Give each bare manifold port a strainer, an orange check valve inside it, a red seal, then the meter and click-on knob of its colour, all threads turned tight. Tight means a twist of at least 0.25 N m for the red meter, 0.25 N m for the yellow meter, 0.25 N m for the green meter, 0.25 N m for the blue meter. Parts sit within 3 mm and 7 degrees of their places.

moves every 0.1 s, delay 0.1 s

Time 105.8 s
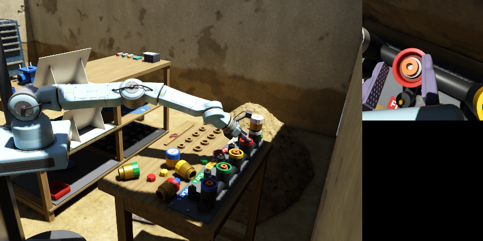C524 R573644518579562503504500400050e453598530

R491478502499501500500
R482487509
R477491513499501499500
R473494513499501499500
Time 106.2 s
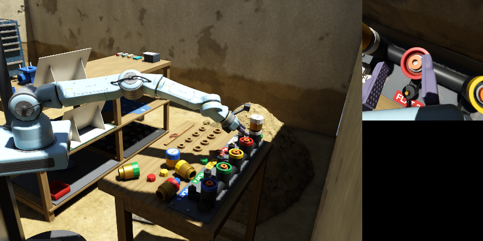C524 R569637520579562502504499400050e451588536

R466499517498501499500
R460503521498501500500
R456507523498502500500e472475540
R454509523498502500500e470487547
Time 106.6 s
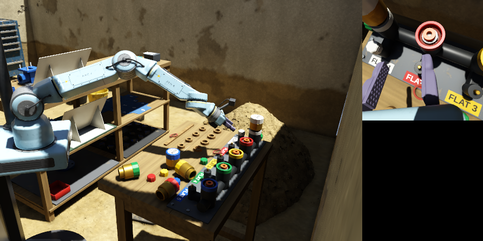C524 R555636528580561500502497400050e442572550

R453511524497501499500e467495550
R454510524498501499500e466501548
R455511524498502499500e465505546
R455512524498502499500e464509544
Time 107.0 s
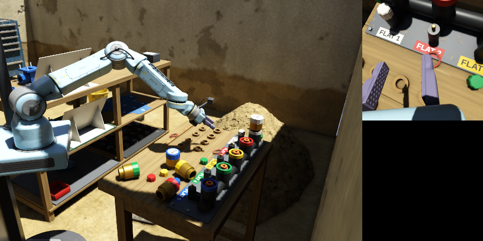C524 R535639539580560497500494400050e429569571

R455513523498502499500
R456514524498502499500
R456516524497501499500
R456517524497501499500
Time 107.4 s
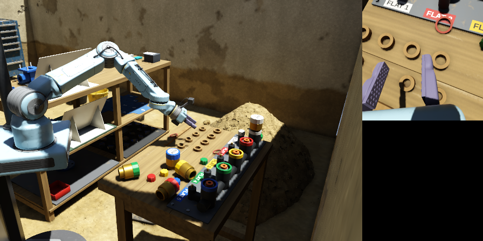C524 R516645550581558492497491400050e414573590

R456519524498502499500
R459520523498502499500
R468522519498502499500
R478521513
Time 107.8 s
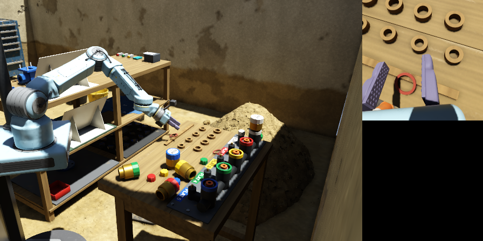C524 R497652561582557489495487401050e395583605

R489514507499501500500
hold
hold
R500500500
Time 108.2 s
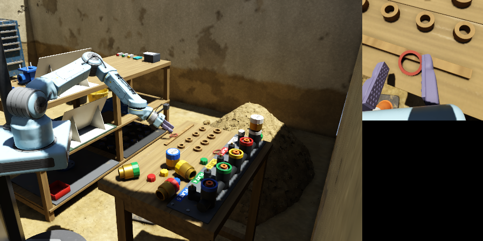C524 R492658565582556486493486401050e389589609

hold
R501502500
R504508499
R506514498
R506514499
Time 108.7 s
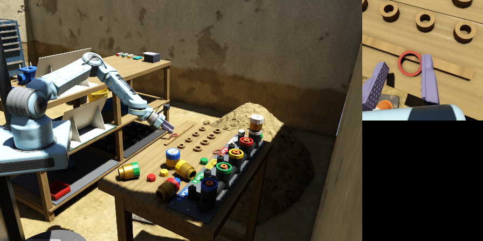C524 R492660564582556486493486401050e390591609

R504509500
R502504501
R500501502
hold
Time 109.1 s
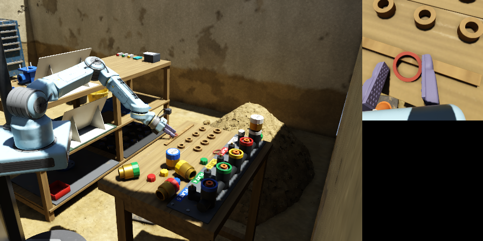C524 R494664564582556486493486401050e391595609

R500500501
R500500500500500500489
R500500500
hold
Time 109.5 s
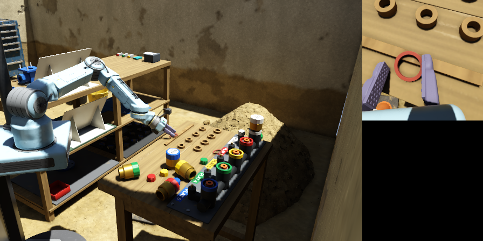C524 R494664565582556486493486401046e391595609

R500500500500500500497
hold
hold
hold
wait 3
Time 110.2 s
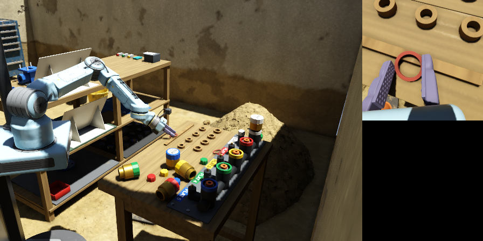C524 R494664565582556486493486401040e391595609

R501500500
R501499500
hold
hold
R500498500
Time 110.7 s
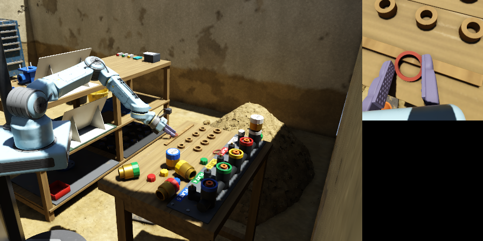C524 R494664565582556486493486401040e391595609

R500489500
R501478498
R510471487501500502500
R520471474502500503500
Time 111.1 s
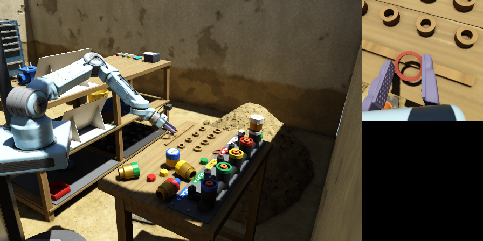C524 R495657564582556487494486401040e391590608

R527475466502500504500
R529480463502500504500
R530484462502501504500
R532486461502501504500
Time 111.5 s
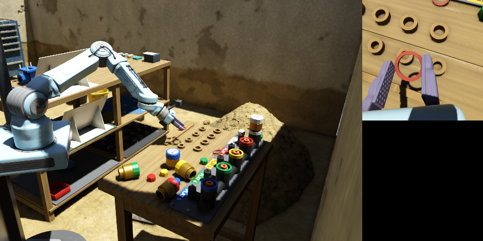C524 R506647549578561488494489401040e406574596

R532487461503500504500
R531488460503500504500
R531489461502501504500
R531490462502501503500
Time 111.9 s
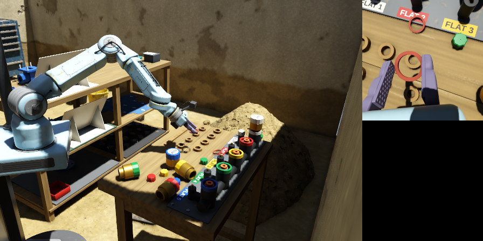C524 R519642531574566490494492400040e422564576

R532491461502500503500
R532492460502500504500
R533492461502501504500
R533494462502501504500
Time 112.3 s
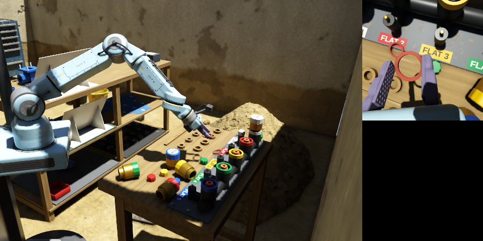C524 R532639513570571492493495400040e434559554

R533497463502500504500
R533499464502500504500
R530503470502501504500
R526506477502501504500
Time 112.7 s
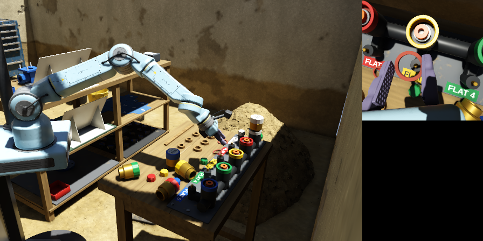C524 R546638497566575493492498400040e444565536

R515505489
R504502496
hold
hold
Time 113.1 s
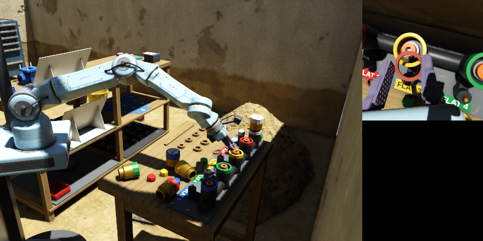C524 R551639492564577494491500400040e448574529

R510505502
R518510503
R516511502
R508506500
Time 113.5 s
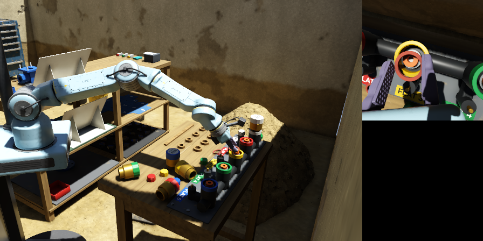C524 R556642493564577494491500400040e450579527

R503504500
R501505500
hold
R500500500
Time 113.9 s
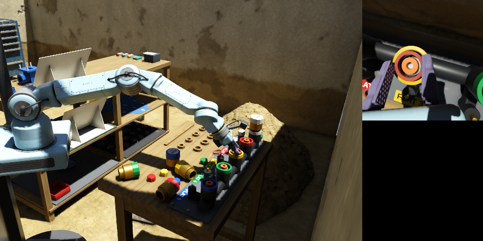C524 R557644492564577494491500400040e451583526

hold
hold
R500500500500500500509
hold
hold
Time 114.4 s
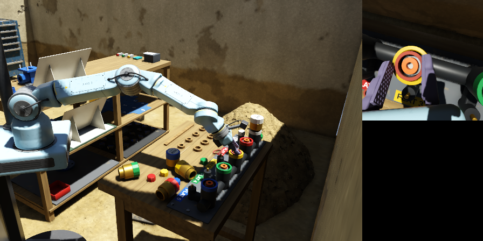C524 R557644492564577494491500400047e451583526

hold
hold
hold
R500488499
R498479500
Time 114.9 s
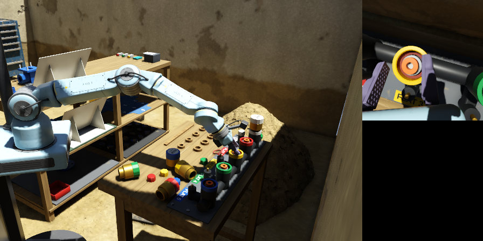C524 R557644492564577494491500400049e451583526

R492484511501505502500
R487499525501509503500
R482512536501511503500
R479519540501512503503
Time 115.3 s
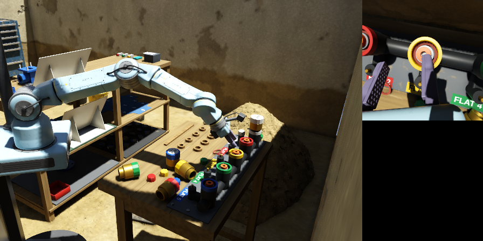C524 R553640500561579490483500401049e449579533

R478523542501512503500
R479526543500512503500
R480527540500512503500
R481528537501511502500
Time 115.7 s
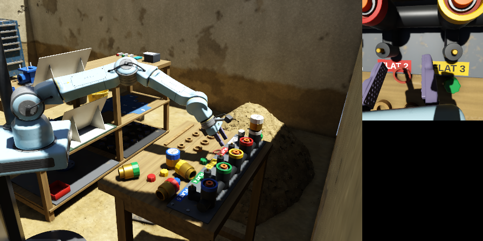C524 R545650518555581480465500406052e444582553

R486525528500511502500
R491520518500511502500
R496512509500507501500
hold
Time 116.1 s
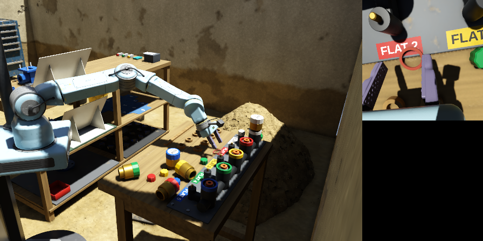C524 R540659529549583472450500413052e440592566

hold
hold
R502509499
R503517497
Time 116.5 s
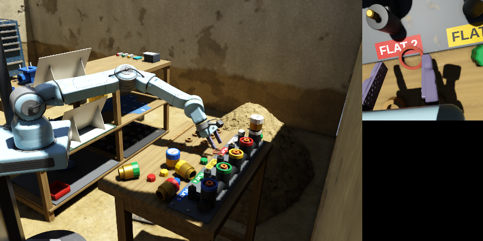C524 R540660529549582471450500414052e440593566

R503518496
R503510498
R502505501
R501502502
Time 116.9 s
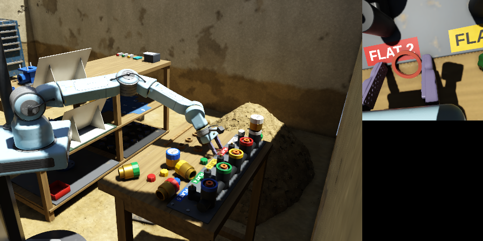C524 R541666528549583471450500414052e441598564

R501500502
hold
hold
R500500500500500500486
hold
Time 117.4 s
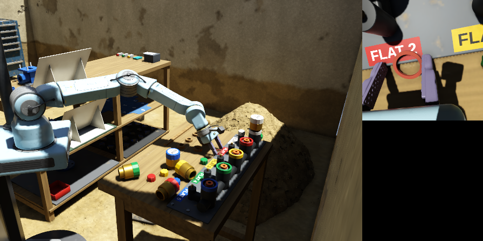C524 R541666528549583471450500414052e442598564

hold
hold
hold
hold
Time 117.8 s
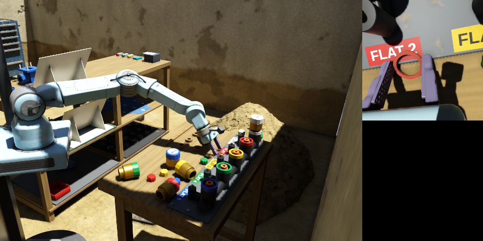C524 R541666528549583471450500414041e442598564

R500488500500500500497
R499476497500500500497
R497470483501499502500
R496471466502498505500
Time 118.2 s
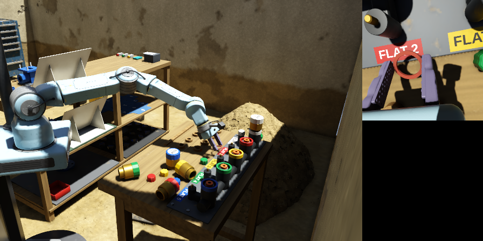C524 R541660528549583472450500413041e441595565

R496474454502497506500
R494478450502496505500
R494482451502496505500
R494482449502497505500
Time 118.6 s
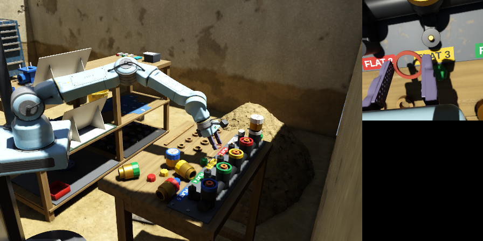C524 R538649508543587477455499411041e444582554

R495485449502497505500
R496486448502497506500
R497488448502497506500
R497490449502497505500
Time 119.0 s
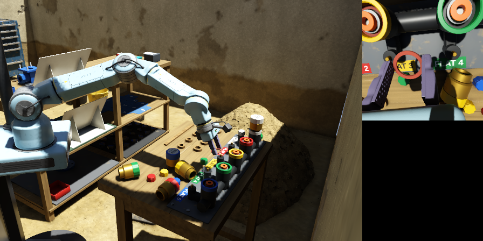C524 R535642486537591482459499409041e447575537

R500495455503496505500
R503499464502496504500
R502502480501498503500
R501501495
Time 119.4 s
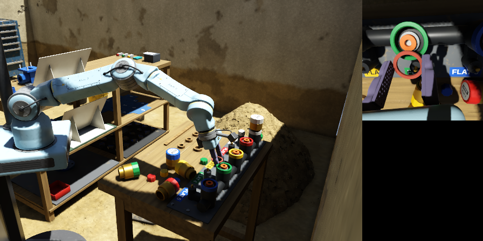C524 R534641468532594487464500407041e450575519

hold
hold
R510504497
R519508496
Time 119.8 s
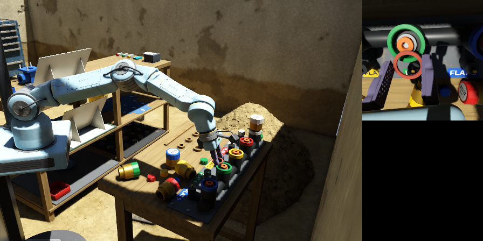C524 R535641468531594488464500407041e450576517

R516509496501500500500
R508505498
R503503500
R502504500
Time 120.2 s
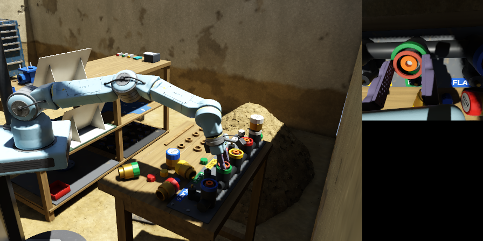C524 R540644466531594488464500407041e452584509

hold
hold
R500501500500500500509
hold
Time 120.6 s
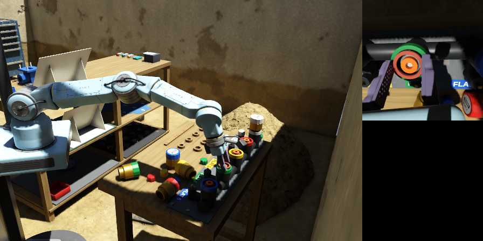C524 R541645466531594488464500407041e452585509

hold
hold
hold
hold
R499489499
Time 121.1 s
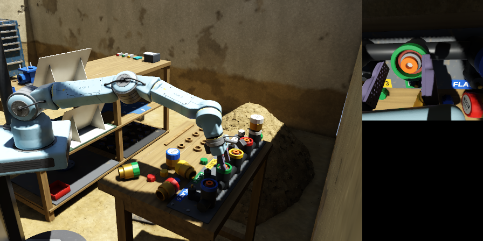C524 R541645466531594488464500407050e452585509

R496478498
R480478500498495504500
R464485503497491508500
R454493506497489510500
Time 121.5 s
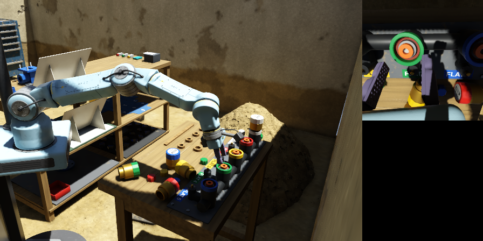C524 R535638466528595488469498405050e451579511

R447499505497487511521
R444505506497487511500
R444507506498487511500
R444509506499486512500
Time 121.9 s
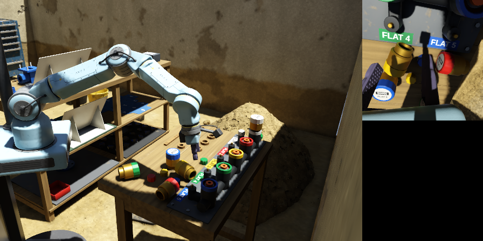C524 R512638470515598489488491401066e445564524

R444510505499486512500
R444511506499487512500
R445512506500487512500
R446514506501486511500
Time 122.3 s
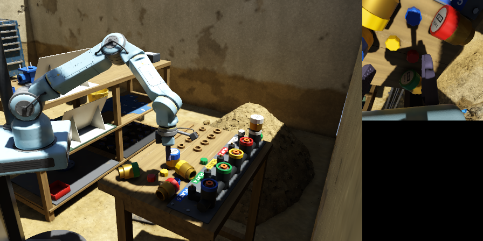C524 R488642474501600491510491401071e439555532

R446516505501486511500
R452518505501487512500e497500510
R462520504502487512500e502506507
R476515502502490508500
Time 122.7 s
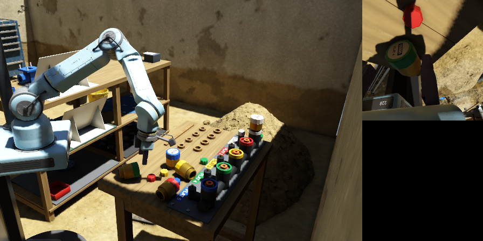C524 R466649477486599492531497405071e436551537

R490506500
hold
hold
R498518500
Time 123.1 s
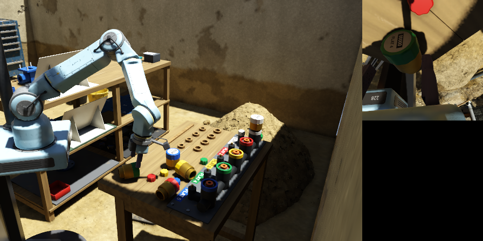C524 R462652478482598493537500407071e437552538

R496534501
R497529501
R498515501
R498505501
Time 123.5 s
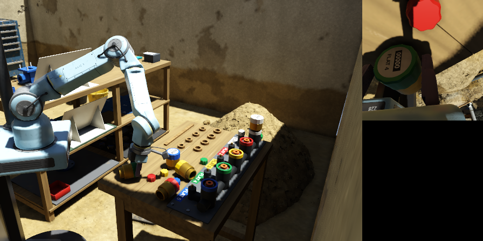C524 R461662478482598493537500407071e440558537

R499502503
R499500503
hold
hold
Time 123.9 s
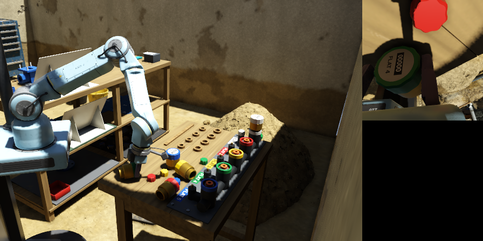C524 R460663479482598493537500407071e440559537

R500500500500500501478
hold
hold
hold
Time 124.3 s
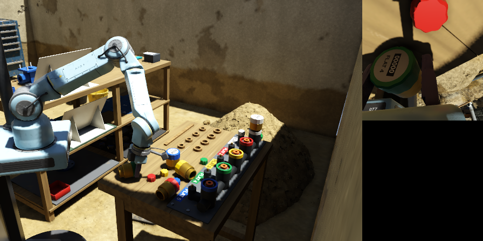C524 R460663479481598493537501407059e440559537

hold
hold
hold
hold
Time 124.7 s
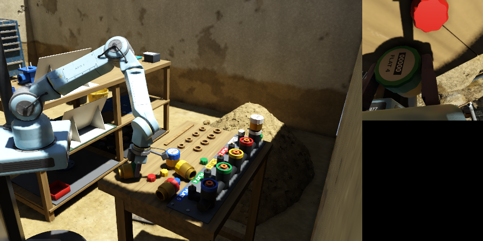C524 R460663479481598493537501407057e440559537

R500489500
R501478499500500498500
R505475499500501492500
R511478499501503486500
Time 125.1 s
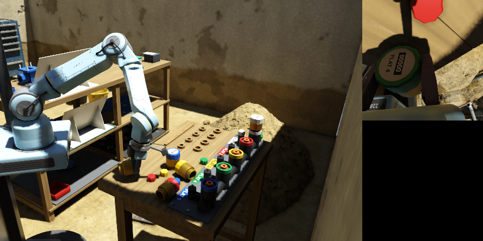C524 R461657479484598493537499407057e438556538

R518480498502503483500
R523479496503503482500
R528479495503503482500
R532478494503503482500
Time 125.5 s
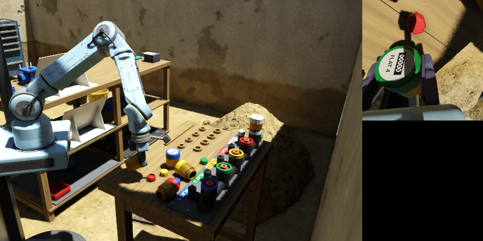C524 R469649477510599494531492405057e432545533

R536477494503503482500e493488483
R538478494504502482500
R539479494504502482500
R540478493504503482500
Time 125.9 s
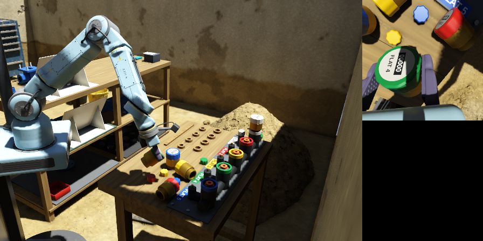C524 R485640474536593497524487404057e429539525

R541479493504502482500
R542480494505502482500
R542482493505502482500
R542483494505502482500
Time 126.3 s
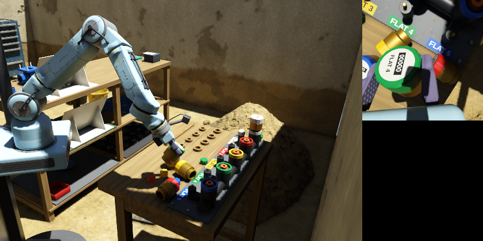C524 R503632470560580499516487402057e428538517

R541485495505501482500
R540487495505501482500
R539490495506501482500
R538493496506500482500
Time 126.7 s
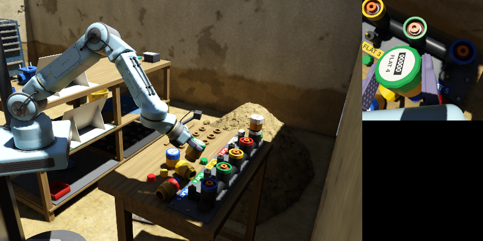C524 R521626467579561501510489401057e432543510

R534496497506500482500
R530500499506500482500
R524503500506500482500
R517505501506500483500
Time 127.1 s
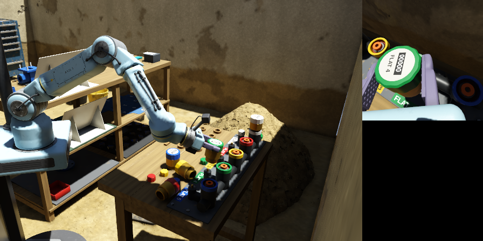C524 R535625465593538504506494400057e439552504

R508503501504500489500
hold
hold
hold
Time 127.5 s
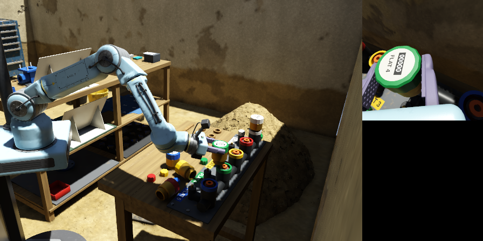C524 R539626465597525505506497400057e442559501

R509504501
R516508502501500501500
R514509502
R506506501
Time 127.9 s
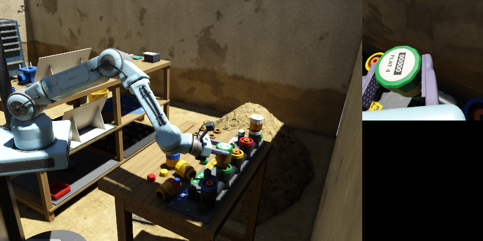C524 R543629465596526505506497400057e444562501

R501504500
R500504500
R499503500
R499503500
